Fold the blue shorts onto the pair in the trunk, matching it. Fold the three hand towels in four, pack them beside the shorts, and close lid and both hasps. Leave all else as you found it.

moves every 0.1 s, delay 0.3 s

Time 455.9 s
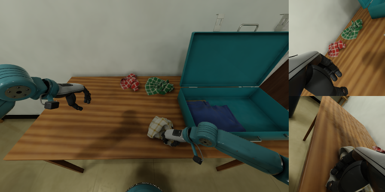C545 R533639301500600500413500550015t515531625i521561626m504563625e615584253 L432585323500600500467500406026t515474624i521433625m504432625e375566256 E500546

Ri500494500m500495500
R500503499t500504500m500495500
Rt500506500i500494499m500495500
Ri500494498m500495500
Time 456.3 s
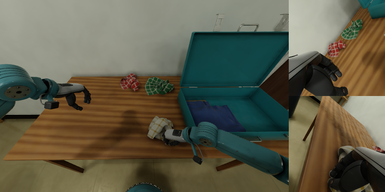C545 R533639302500600500413500550003t515537625i521555626m504557625e615584253 L432585323500600500467500406026t515474624i521433625m504432625e375566256 E500546

R501503500t500503499m500495500
R501503500i500497499m500494499
Rt501514495i499491497m500497498
Rt503526490i498484494m501494496
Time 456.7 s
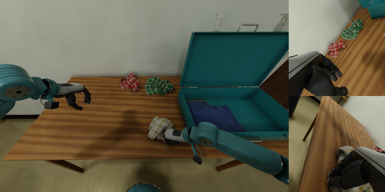C545 R533639301500600500413500550000t515538626i522552626m504552626e615584253 L432585323500600500467500406026t515474624i521433625m504432625e375566256 E500546

Rt504536484i497478489m501492494
hold
Rt505525487i495485492
R500501500i497485492
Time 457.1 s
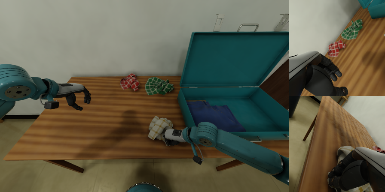C545 R533639301500600499413500550000t514545624i524547625m504548624e615584253 L432585323500600500467500406026t515474624i521433625m504432625e375566256 E500546

R500502500
hold
R500502500
hold
hold
R500503500
hold
hold
R500502500
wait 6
R499496501
R499491502
R497484504
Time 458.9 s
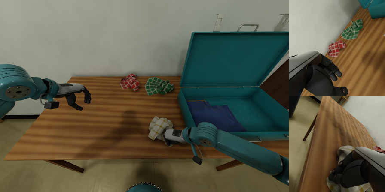C545 R533639301500600500413500550000t513550622i521545624m504549624e615584252 L432585323500600500467500406026t515474624i521433625m504432625e375566256 E500546

R497479505500499500500
R496476505
R496476506
R496476505
